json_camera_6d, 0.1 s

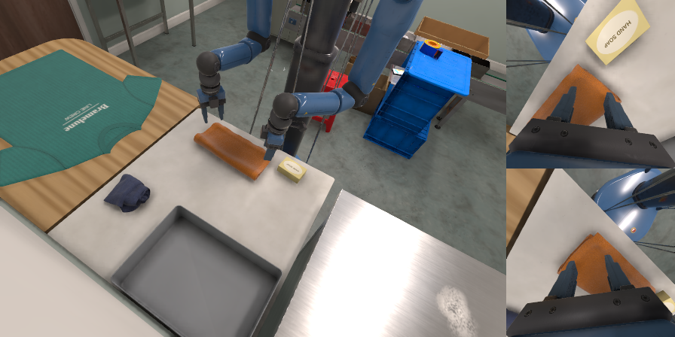R -156 -202 1017, -4 63 78, 94 -25 25, 52. L 55 -65 945, -18 54 82, -4 83 -55, 52. Base. Camera 800, 11 -59 -80
{"right": {"position": [-0.156, -0.202, 1.017], "rotation": [-0.350, -0.738, 0.577, 0.936, -0.247, 0.252], "gripper": 0.052}, "left": {"position": [0.055, -0.065, 0.945], "rotation": [0.983, 0.131, 0.128, -0.039, 0.833, -0.551], "gripper": 0.052}, "base": [0.000, 0.000, 0.000]}

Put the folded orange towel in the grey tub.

{"right": {"position": [-0.161, -0.199, 1.013], "rotation": [-0.114, -0.757, 0.643, 0.993, -0.072, 0.092], "gripper": 0.057}, "left": {"position": [0.052, -0.060, 0.941], "rotation": [0.957, -0.055, 0.286, 0.197, 0.846, -0.496], "gripper": 0.057}, "base": [0.000, 0.000, 0.000]}
